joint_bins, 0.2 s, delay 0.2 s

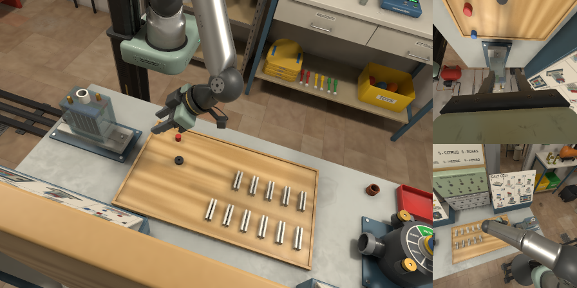R joints 57 34 4 95 -41 78 -45, 214 -471 183, -67 -13 -73, 19 -98 0, 44. Torso joints 576. Base. Camera 421 -898 757, -6 59 -81, 95 28 13

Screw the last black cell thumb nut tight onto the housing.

123 123 130 152 96 92 120 102 128 128 128 128
